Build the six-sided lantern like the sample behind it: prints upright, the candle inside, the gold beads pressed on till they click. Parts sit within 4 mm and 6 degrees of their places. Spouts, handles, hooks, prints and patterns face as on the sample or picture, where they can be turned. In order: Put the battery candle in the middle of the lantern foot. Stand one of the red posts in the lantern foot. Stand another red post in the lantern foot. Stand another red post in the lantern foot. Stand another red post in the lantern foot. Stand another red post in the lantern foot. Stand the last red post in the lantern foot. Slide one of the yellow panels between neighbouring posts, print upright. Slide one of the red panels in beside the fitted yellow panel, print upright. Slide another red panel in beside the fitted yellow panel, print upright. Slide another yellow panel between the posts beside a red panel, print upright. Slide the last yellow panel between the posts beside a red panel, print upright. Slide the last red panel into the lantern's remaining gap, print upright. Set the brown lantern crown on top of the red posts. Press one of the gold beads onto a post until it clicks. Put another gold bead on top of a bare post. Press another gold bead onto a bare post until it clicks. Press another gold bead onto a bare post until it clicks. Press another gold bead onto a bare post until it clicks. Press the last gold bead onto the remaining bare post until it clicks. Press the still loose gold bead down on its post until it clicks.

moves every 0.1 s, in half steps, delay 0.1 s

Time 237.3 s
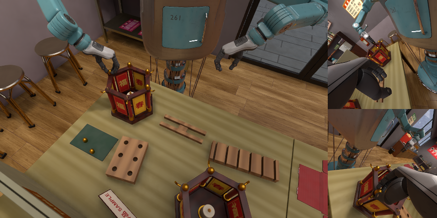C553 R446631395500600499600500503009t515535625i524560626m506560625e389565451 L565620392500600500600500505030t515475625i524431625m507431625e648578430

R496526499
R496526501i498491497
hold
hold
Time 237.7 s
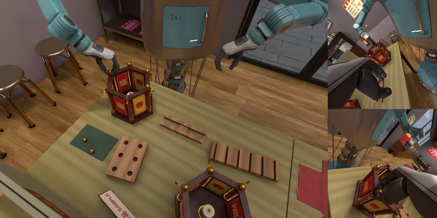C553 R446632395501600499600499503009t515535625i524559625m507559625e389565451 L565620392500600500600500505030t515475625i524431625m507431625e648578430

hold
R497520501t503522492i498490497m499490496
Rt503524490i498489496m499489495
R496524501
R496528501
hold
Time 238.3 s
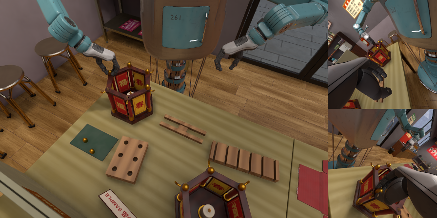C553 R446633395501600499600499502007t515536624i525558625m507558625e389566451 L565620392500600500600500505030t515475625i524431625m507431625e648578430

R495528503
hold
hold
R497516501t501513496i498495499m499495498
R498508499t500501500i500500501m500499500
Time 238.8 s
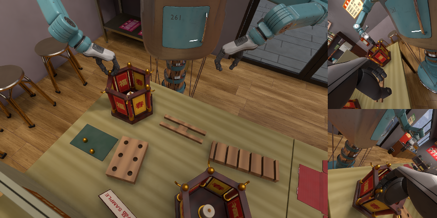C553 R446633395501600499600499502007t515535624i525557624m507558625e389566451 L565620392500600500600500505030t515475625i524431625m507431625e648578430

R500504500t500499500i500501500m500501500
R500502500t500499500i500501500m500502500
R500500500t500499500i500502500m500502500
R500496500t500498500i500503500m500503500
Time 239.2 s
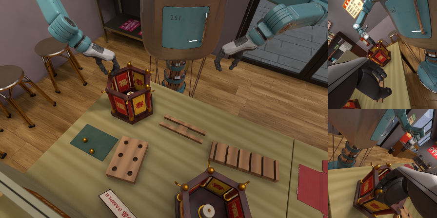C553 R446632395500600500600500503012t514533625i525559625m507560625e389566450 L565620392500600500600500505030t515475625i524431625m507431625e648578430

R500488500t501498499i500503499m501503500
R499480502
R497478501m501500500
R497480501502500501500t500499500i500500501m499500500
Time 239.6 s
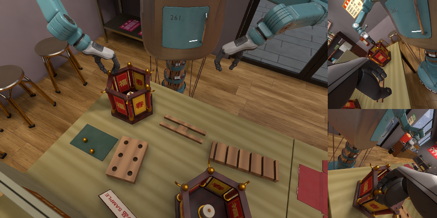C553 R446629395500600500600500503017t515531624i525562624m508563625e389564451 L565620392500600500600500505030t515475625i524431625m507431625e648578430

R497488501i499500501
R500496500i499500501
hold
Ri500501500
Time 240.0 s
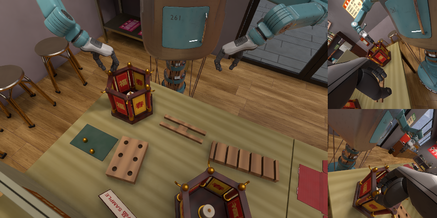C553 R446627395500600500600500503018t515530624i524563625m507563625e389564451 L565620392500600500600500505030t515475625i524431625m507431625e648578430

Rt500502500i500497500m500498500
Rt500504500i500495500m500496500
Ri500495500
Rt500504500i500494500m500496500
Rt500504500i500495500m500496500
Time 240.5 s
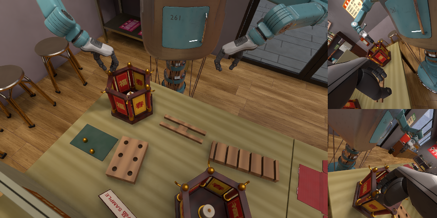C553 R446627395500600500600500503009t515534624i524557626m507559625e389564451 L565620392500600500600500505030t515475625i524431625m507431625e648578430

Ri500494500m500496500
Rt500504500i500495499m500496500
Rt500504500m500496500
Rt500504500i500498500m500496500
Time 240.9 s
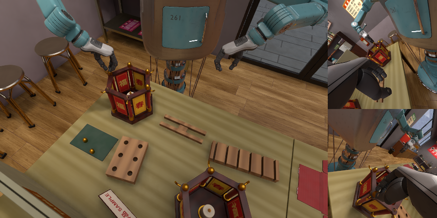C553 R446627395500600500600500503000t515539624i524551625m507554625e389564451 L565620392500600500600500505030t515475625i524431625m507431625e648578430

R500506500t500504500m500497500
R500512500498500499500t500501500i499500500m500499500
R498516499t501510497i498494498m499496498
R498518499t501514495i498493497m499495498
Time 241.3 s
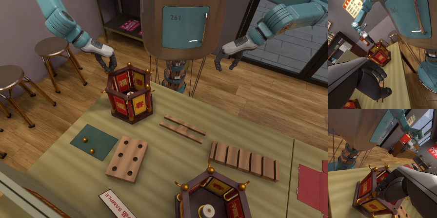C553 R446628395500600499600500503000t515540624i524551626m506549624e389564451 L565620392500600500600500505030t515475625i524431625m507431625e648578430

R496524501t501508497i499495498m500498500
R496526501t501506498m500500501
R496526501i498495498
hold
hold
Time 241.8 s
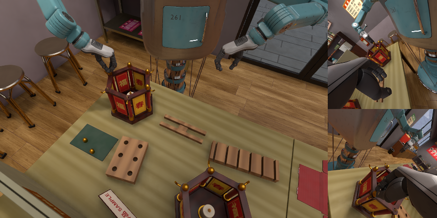C553 R446629395501600499600499503000t515541624i525552626m505547623e389564451 L565620392500600500600500505030t515475625i524431625m507431625e648578430

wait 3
R497516501t500503499i499497499m500501500
R498506499t500499500i500499500m500501500
R500500500i500501500
R500494500t500498500i500502500m500501500
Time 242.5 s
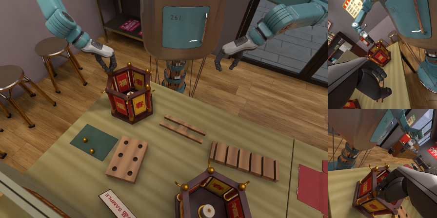C553 R446629395500600500600500503000t515541624i525552626m505548623e389564451 L565620392500600500600500505030t515475625i524431625m507431625e648578430

R500490500t500497500i500504500m500502500
R501486498t500497500i500505500m500504500
R499476497t499491501i500510500m500511502
R495466496t500486500i499512499m501517502
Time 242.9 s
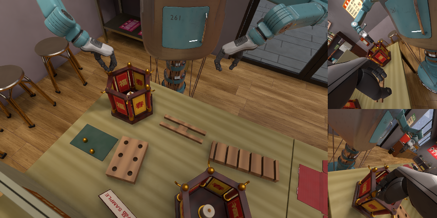C553 R446626395500600500600500503001t515537624i525556626m505551623e389563452 L565620392500600500600500505030t515475625i524431625m507431625e648578430

R484470486500506500500t500489500i499511500
R470482471500516500500m501509501
R452504455500524500500
R439526442500530500500
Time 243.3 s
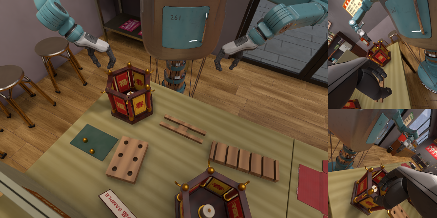C553 R441621390500600500600500495027t515526624i524568626m507567625e389563452 L565620392500600500600500505030t515475625i524431625m507431625e648578430

R435540434500534500500
R435544430500536500500
R443544424500538500500
R455544420499538502500
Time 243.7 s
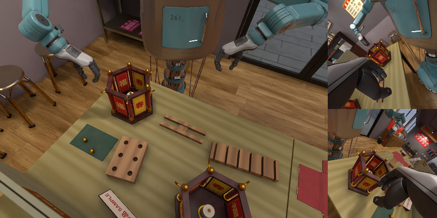C553 R427629376501600500595499470028t515525624i524568626m507568625e389571447 L565620392500600500600500505030t515475625i524431625m507431625e648578430

R470544412499536502500
R482542408499536502500
R494542403499538502500
R502542404499538502500e535550438
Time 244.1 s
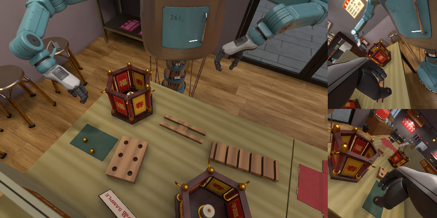C553 R421638357501600501584500446028t515525624i524568626m507568625e395585436 L565620392500600500600500505030t515475625i524431625m507431625e648578430

R507540416497536501500
R507540433497532501500
R506554449497520501500
R502566461
